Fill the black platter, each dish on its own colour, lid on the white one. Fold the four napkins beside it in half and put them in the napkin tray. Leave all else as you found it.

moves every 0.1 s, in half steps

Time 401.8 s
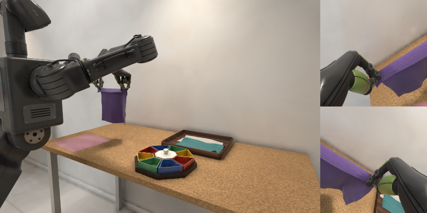C509 R453514523507597524552476582000t512556619i523543623m505569624r490543556l478542551e486471436 L408513554519597516449524417000t513456620i523457623m506446622r490457556l478458551e327522538

B517439499
B518435500
B518434500
R502498496 B518433499
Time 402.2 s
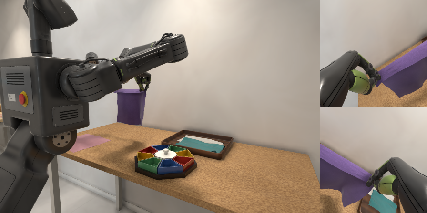C509 R477514516507597524552476582000t512556619i523543623m505569624r490543556l478542551e513471428 L433513547519597516449524418000t513456620i523457623m506446622r490457556l478458551e355522531

B519432499
B519431499
B519432500
B518432500
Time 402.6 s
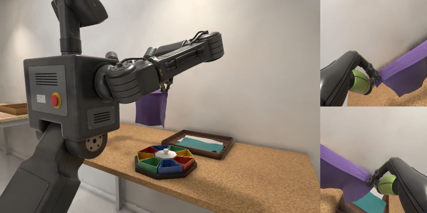C509 R510514507507597524552476582000t512556619i523543623m505569624r490543556l478542551e543471419 L466513537519597516449524418000t513456620i523457623m506446622r490457556l478458551e384522522

B518434500
B517438499
B516441499
B515444499
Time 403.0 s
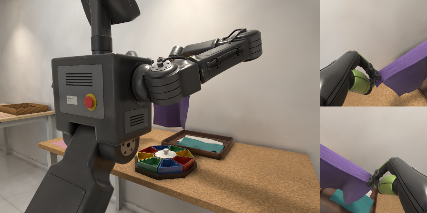C509 R538514498507597524552476582000t512556619i523543623m505569624r490543556l478542551e570471411 L493513529519597516448524418000t513456620i523457623m506446622r490457556l478458551e412522514

B515447500
B514452500
B512457500
B510463499
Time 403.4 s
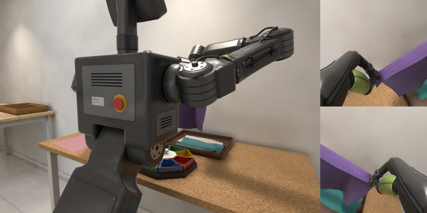C509 R558514492507597524552476582000t512556619i523543623m505569624r490543556l478542551e591471405 L514513523519597516448524418000t513456620i523457623m506446622r490457556l478458551e433522508

B509469500
B507474500
B505481500
B503488499
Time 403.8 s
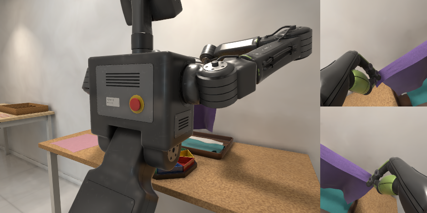C509 R568514489507597524552476582000t512556619i523543623m505569624r490543556l478542551e602471402 L523513520519597516448524418000t513456620i523457623m506446622r490457556l478458551e444522505

B502494500
hold
hold
hold
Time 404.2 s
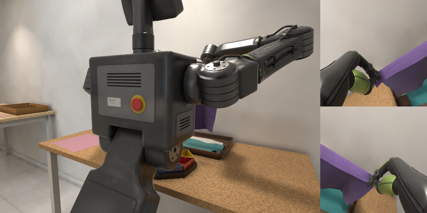C509 R568514489507597524552476582000t512556619i523543623m505569624r490543556l478542551e604471401 L524513520519597516448524418000t513456620i523457623m506446622r490457556l478458551e446522504

hold
hold
hold
hold
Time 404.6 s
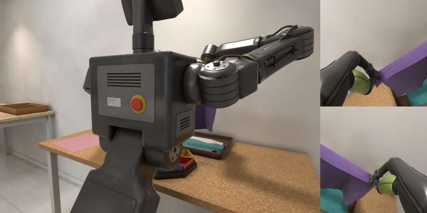C509 R568514489507597524552476582000t512556619i523543623m505569624r490543556l478542551e604471401 L524513520519597516448524418000t513456620i523457623m506446622r490457556l478458551e446522505

hold
hold
hold
hold
hold
